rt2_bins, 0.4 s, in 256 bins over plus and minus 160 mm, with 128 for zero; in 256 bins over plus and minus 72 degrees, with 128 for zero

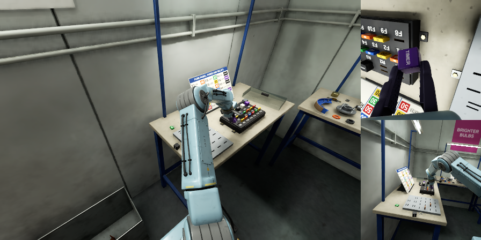R 404 -583 117, -16 -43 -89, -26 89 -38, 26. Base. Head -38 38. Camera 7 131 712, 61 -49 -62, -62 -78 0

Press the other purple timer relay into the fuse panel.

0 159 70 126 117 174 175 255 128 128 128 128 128
